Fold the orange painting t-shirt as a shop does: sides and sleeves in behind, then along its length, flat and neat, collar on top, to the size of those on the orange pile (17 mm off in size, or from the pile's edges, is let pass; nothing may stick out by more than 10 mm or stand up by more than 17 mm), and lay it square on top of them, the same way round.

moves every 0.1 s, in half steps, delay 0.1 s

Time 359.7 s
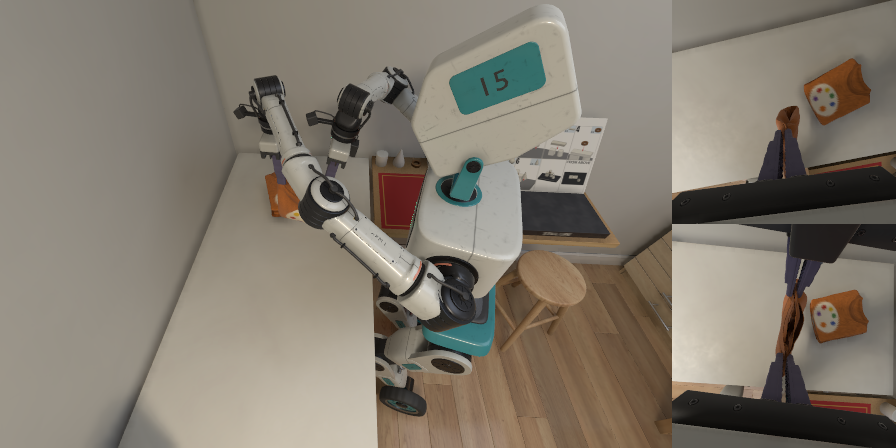C550 R496650422476597504515500599006e545607484 L464651428500600500515500599005e494607363

R500500500 B500500425
B500500428
B500500433
B500500439
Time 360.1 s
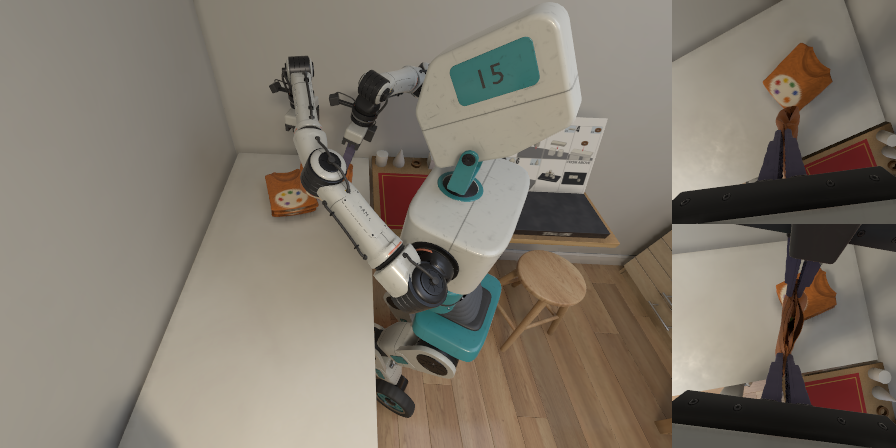C550 R510650442478597509538500593006e572607490 L480651455500600500538500593005e494607385

R500500500500500500500 L499500499 B500500445
B500500452
R499500499 L499500499 B500500459
R499500499500500500490 B500500467
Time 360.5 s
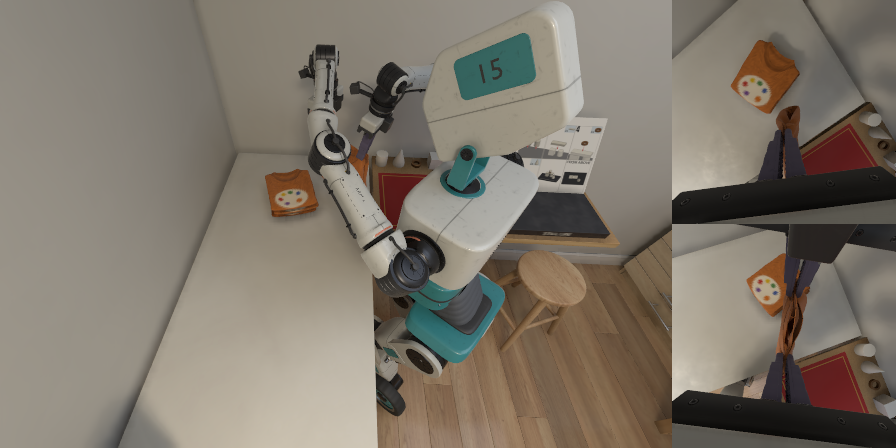C550 R524650456480597513554500584006e596607491 L497651473500600500554500584005e498607403

B500500476
L499500499 B500500486
R499500499 L497500497
hold
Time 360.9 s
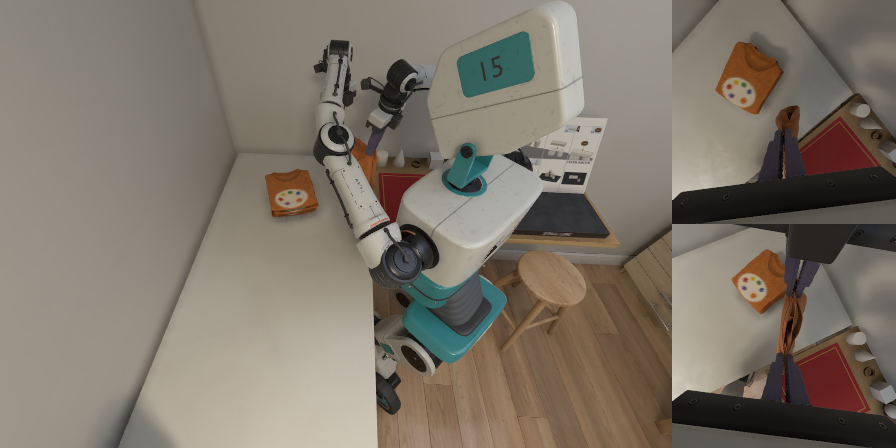C550 R529651459480597514559500580005e602607490 L503651479500600500560500580005e499607407

hold
L501500501500500500500
hold
hold
